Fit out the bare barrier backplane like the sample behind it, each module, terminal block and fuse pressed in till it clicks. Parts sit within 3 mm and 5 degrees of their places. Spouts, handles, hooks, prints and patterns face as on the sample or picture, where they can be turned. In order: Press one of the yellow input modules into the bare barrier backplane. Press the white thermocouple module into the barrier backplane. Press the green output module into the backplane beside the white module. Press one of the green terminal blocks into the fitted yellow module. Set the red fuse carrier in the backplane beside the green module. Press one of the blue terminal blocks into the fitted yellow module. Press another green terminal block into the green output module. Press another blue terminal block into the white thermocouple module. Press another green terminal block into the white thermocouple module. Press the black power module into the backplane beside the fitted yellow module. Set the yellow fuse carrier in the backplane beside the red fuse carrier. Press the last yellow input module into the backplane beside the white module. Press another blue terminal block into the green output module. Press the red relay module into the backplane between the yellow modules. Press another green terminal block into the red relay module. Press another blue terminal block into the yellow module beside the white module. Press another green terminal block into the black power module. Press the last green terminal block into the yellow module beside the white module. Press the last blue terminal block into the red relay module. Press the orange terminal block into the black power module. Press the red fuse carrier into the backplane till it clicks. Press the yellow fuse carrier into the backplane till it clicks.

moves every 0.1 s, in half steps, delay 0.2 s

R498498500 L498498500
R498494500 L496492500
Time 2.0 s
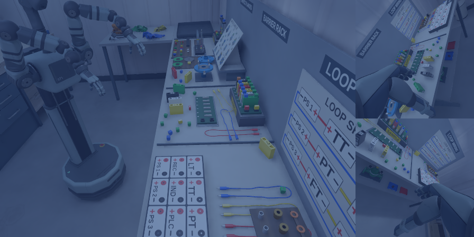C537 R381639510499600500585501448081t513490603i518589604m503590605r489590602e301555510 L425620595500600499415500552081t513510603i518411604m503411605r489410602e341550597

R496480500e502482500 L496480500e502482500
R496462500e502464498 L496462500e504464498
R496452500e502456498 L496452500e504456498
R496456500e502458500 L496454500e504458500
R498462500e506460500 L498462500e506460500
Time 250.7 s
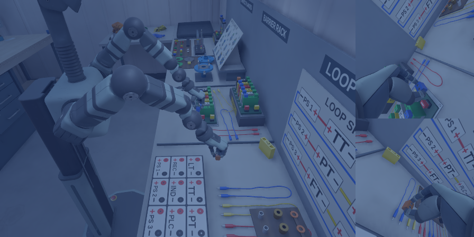C537 R530660402500600500598500481008t513524604i514551606m505538553r491536547e464564378 L517660491501600500402501519009t513477604i513450605m505462553r492464547e448558495

hold
R498500496
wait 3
B500502500
Rt503514496 B502509502
B504519505
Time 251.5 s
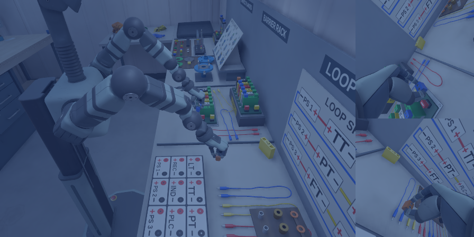C537 R530660402500600500598500481008t513524604i514551606m505538553r491536547e464564378 L517660491501600500402501519009t513477604i513450605m505462553r492464547e448558495

R498498508 B507530509
B509539511
B510547513
B511554515
B512559517
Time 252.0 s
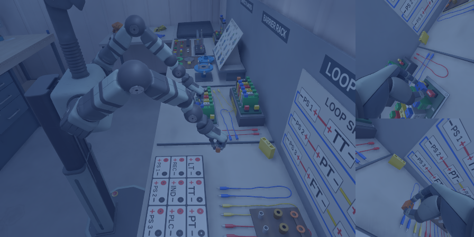C537 R532660417500600500599500483008t514524604i514551606m505538553r491536547e467564392 L517660505501600500401500517009t513477604i513450605m505462553r492464547e448558509

B513562517
B514565518
B514565518
B513565519
B513562518
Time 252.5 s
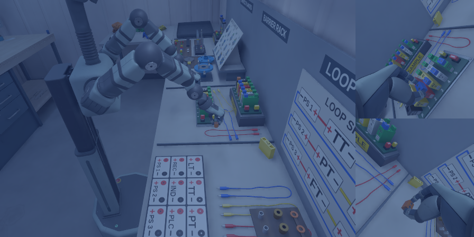C537 R536660463500600500599500490008t514524604i514551606m505538553r491536547e473564438 L515660551501600500401501510009t513477604i513450605m505462553r492464547e445558553

R494498498500500500500 B512559517
R496498498 B511552514
B510545513
B508537511
R500500492 B506529508
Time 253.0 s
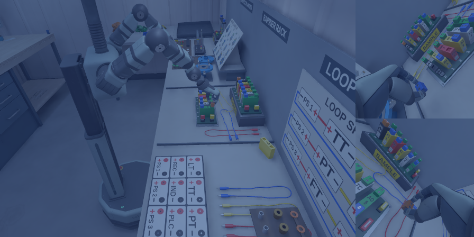C537 R536660506500600499600500496008t514524604i514551606m505538553r491536547e475564474 L510660592501600500400501504009t513477604i513450605m505462553r492464547e441558587

B504519505
B502508502
hold
hold
hold
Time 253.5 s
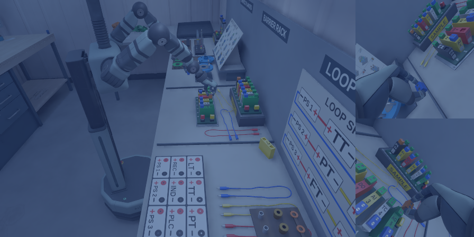C537 R536660521500600499600500498008t514524604i514551606m505538553r491536547e475564484 L508660607501600500400501502009t513477604i513450605m505462553r492464547e439558597

hold
hold
hold
hold
hold
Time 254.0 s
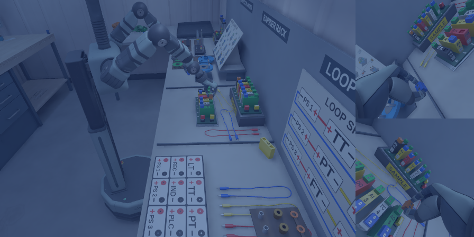C537 R536660519500600500600500498008t514524604i514551606m505538553r491536547e475564484 L508660605500600500400500502009t513477604i513450605m505462553r492464547e439558597

R492498480 L504500478
R486498462 L512504454
R480498442 L520506428e514514470
R476500426 L526506410e514516484
R472500414 L528508400498498500500e518522494
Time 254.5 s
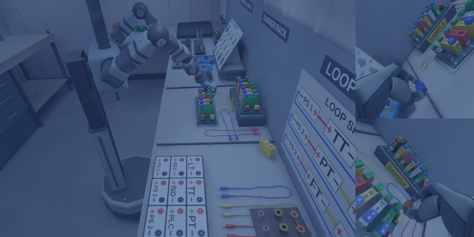C537 R535660516500600500600500498008t514524604i514551606m505538553r491536547e474563481 L509661601501600500400501502009t513477604i513450605m505462553r492464547e440559594

R470498412 L528508400e524528488
R472498418 L530506398e526534482
R476498428 L530508398500500498500e530542484
R480500446 L530510400e532550484
R486498464 L528510406498500498500e532556480
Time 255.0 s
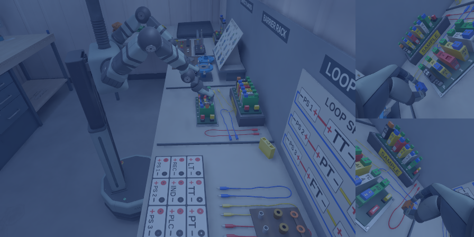C537 R528661492500600500600500498008t514524604i514551606m505538553r491536547e465562458 L519663572500600499400500501009t513477604i513450605m505462553r492464547e446567588

R490498482 L522514424e528556482
L514520446e526554486
L506526470e522550498
L502526490e516540506
L498516500e510524506
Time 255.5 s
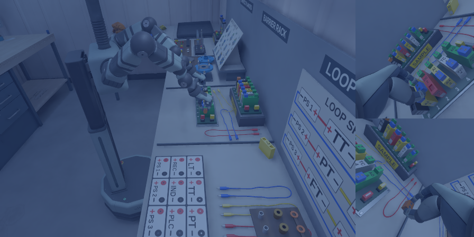C537 R526661485500600500600500498008t514524604i514551606m505538553r491536547e463562453 L525667551501600499400501501009t513477604i513450605m505462553r492464547e453580585

R498498502
hold
hold
L498498502
hold
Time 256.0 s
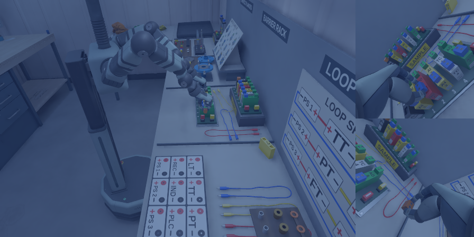C537 R526661485500600500600500498008t514524604i514551606m505538553r491536547e463562453 L525671551501600499400501501009t513477604i513450605m505462553r492464547e454583586

L498498504
L498498508
R498496502
hold
hold
hold
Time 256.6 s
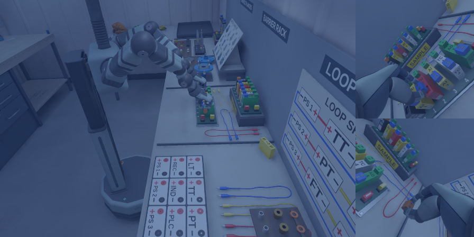C537 R526661485500600500600500498008t514524604i514551606m505538553r491536547e463562453 L526671552501600499400501501009t513477604i513450605m505462553r492464547e454583587

L496504500
R496498502 L498508498e506518500
L498510498e506520504
L498510500e506520506
L496508502
hold
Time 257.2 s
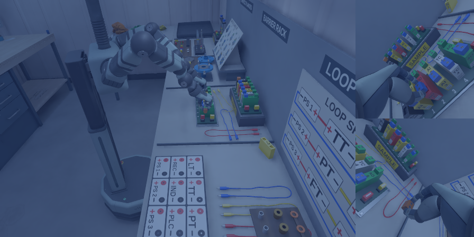C537 R526660485500600500600500498008t514524604i514551606m505538553r491536547e463562453 L526673551501600499400501501009t513477604i513450605m505462553r492464547e455585587

hold
hold
hold
L496506502t501482494i503516494r500500501
L496514502498498502500t503471488i505526487m500500501
L494518502t504464482i506533480
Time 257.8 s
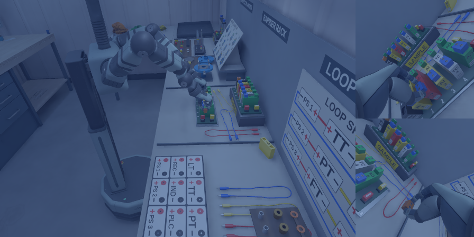C537 R526660485500600500600500498008t514524604i514551606m505538553r491536547e463562453 L526674551501600499400501501009t513477604i513450605m505462553r492464547e455586588

L492524502i506533479m500500499
L490530502500500504500i507534479m500500499
L490534504
L490534504r500500499
L490532504
